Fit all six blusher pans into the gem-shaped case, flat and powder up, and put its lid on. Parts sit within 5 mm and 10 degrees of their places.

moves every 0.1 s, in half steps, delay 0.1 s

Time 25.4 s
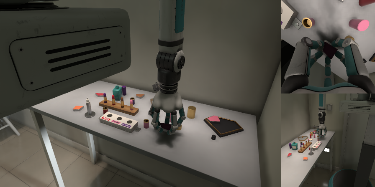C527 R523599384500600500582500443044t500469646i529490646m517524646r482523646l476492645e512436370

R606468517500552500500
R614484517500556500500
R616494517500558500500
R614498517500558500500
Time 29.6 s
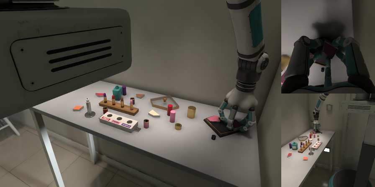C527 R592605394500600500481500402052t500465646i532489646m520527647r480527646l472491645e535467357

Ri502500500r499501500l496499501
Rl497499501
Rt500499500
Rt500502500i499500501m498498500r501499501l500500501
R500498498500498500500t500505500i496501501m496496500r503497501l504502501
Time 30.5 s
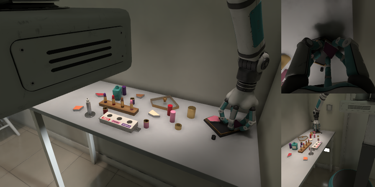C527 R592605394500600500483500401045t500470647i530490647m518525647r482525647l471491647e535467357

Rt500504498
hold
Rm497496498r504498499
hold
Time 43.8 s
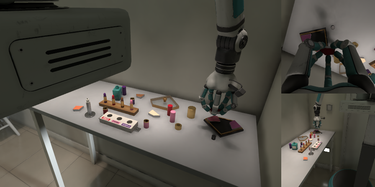C527 R572589391499600500426499567033t500475646i522493645m515521646r487518644l476493646e527441358

R523548483500480498500
R507532494500492498500
R500514498i500501500m499496499
Rt500501500l505501498
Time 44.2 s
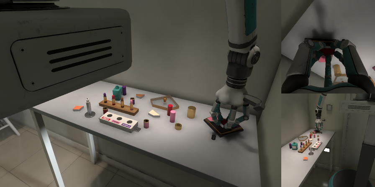C527 R579599387500600500414500552033t500475646i522493645m515521646r487518644l476493646e532451356

Rr500499500
hold
Rl504500498
hold
R498500500
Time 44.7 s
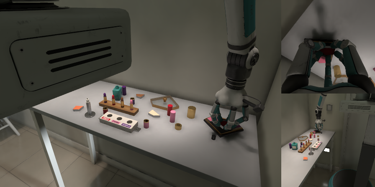C527 R579600387500600500414500552033t500474646i523493646m516521646r487518644l476493646e532452356

hold
hold
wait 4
R498490498m497497499
R498482498
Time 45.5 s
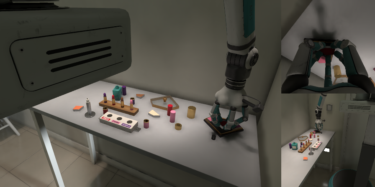C527 R579600387500600500414500552033t500474646i523493646m516521646r487518644l476492646e532452357

R500470498
R500464500
R500466500
R498478500
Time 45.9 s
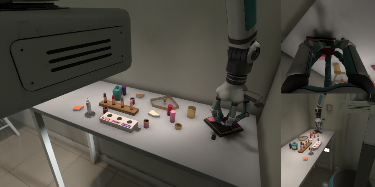C527 R579594388500600500414500552033t500474646i523493646m515521646r487518644l476492646e531447356

R500488500
hold
hold
hold
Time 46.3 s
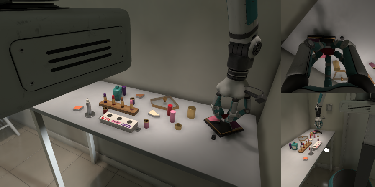C527 R579592388500600500414500552033t500474646i523493646m515521646r487518644l476492646e530445356

hold
hold
Ri499500500m498497498r501500500
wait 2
R498506498
R498516498
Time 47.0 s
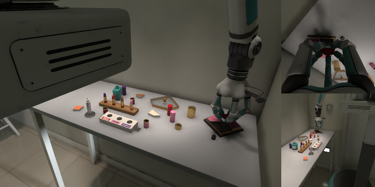C527 R579592388500600500414500552033t500474646i523492646m515521646r487518645l476492646e530445356

R500528498500496500500
R500538498
R500542498500496500500
R498540498
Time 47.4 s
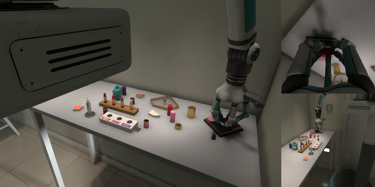C527 R579598388500600500413500550033t500474646i523492646m515521646r487518645l476492646e532450356

R498530498
R498518498
R500508498
R500502498i499501499m499497499r500499500l503500499
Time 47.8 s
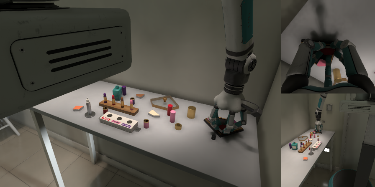C527 R579605388500600499413500549033t500474646i523492646m515521646r487518645l476492646e533456357

R500500498t500501500i500501500m500499500r500499500l501500500
Rt500499500i501500500m500501500r500501500l499500500
Rm500501500r500501500
Rt500499500i501499500m501501500r499501500
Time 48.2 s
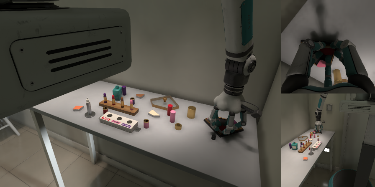C527 R579605388500600499413500549034t500474646i523492646m516522646r487518645l475492647e533457357

Rt500499500i502499500r499501500l499499500
Rt500499500
Rt500499500i502500500r499502500
Rt500499500i502500500r498503501l499500500
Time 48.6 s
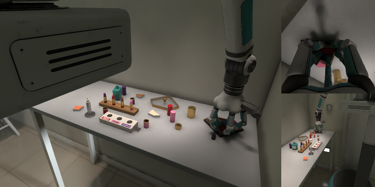C527 R579605388500600499413500549037t500472646i525491646m517523646r486520645l474491646e533457357

R497498495l499500500
R494498491r498502501
R494498491r498502501
R496498493i501500501
hold
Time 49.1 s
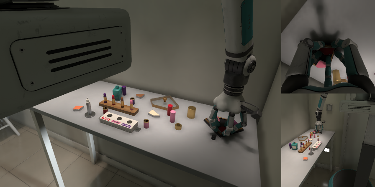C527 R578605387500600500413500549040t500472646i527491646m517523646r484522646l473491647e533456357

Rt500498500i502499500m501502500r499502500l499499500
Rt500497500i502499500r498502500l498499500
Rm501502500
hold
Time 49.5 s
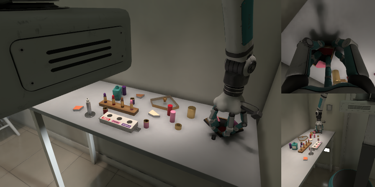C527 R578605386500600500413500549044t500470646i529491647m518524646r482524646l471491647e533456357

hold
hold
R498486498
R498472498t500498500i502499500m501502500r499502500l498499500
R496446499t500495500i506498500m503505500r497505500l495498500
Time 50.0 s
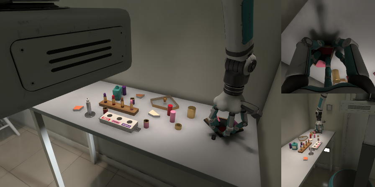C527 R578604386500600499413500549046t500469646i529490647m518525646r482525646l470491647e533455357

R488426501t500491500i509497500m505507500r495507500l492497500
R465412509t500490500i510497500m507509500r494509500l490497500
R438414517500498500500t500491500i509497500m506508500r494508500l491497500
R412436527
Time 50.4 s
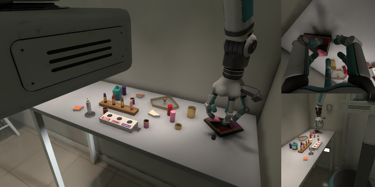C527 R573588388500600500413500549065t500459647i538487647m523532646r476533646l462488647e529442356

R394462530500498502500
R386484532500496502500
R384494532
R384498532500496500500
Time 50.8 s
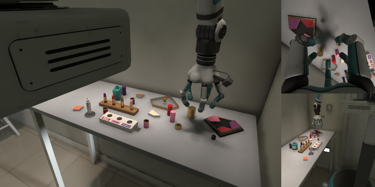C527 R550581394500600500412500547074t500455647i543486647m526536646r473537646l457486647e517429360

R384498532
R384498532500496502500
R384500532
R386500532500498502500
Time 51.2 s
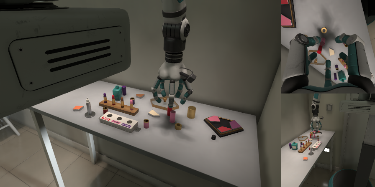C527 R526581402500600500411501545074t500455647i543486647m526536646r473537646l457486647e504425368

R386498532500496500500
R386498530
R386498530500496502500
R386498532
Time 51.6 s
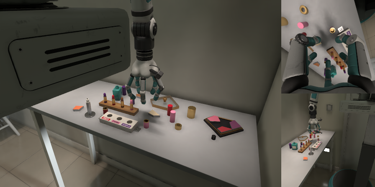C527 R504581408501600499410501543074t500455647i543486647m526536646r473537646l457486647e489423376

R386498532502498502500
R384498532502496502500
R384498532
R386498532500498502500
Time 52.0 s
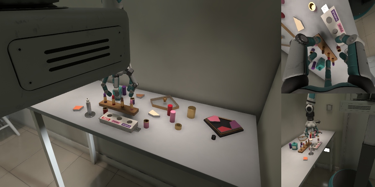C527 R476581417501600500409501541074t500455647i543486647m526536646r473537646l457486647e473423381

R386498532500496502500
R386498530
R386498530500496502500
R386500532
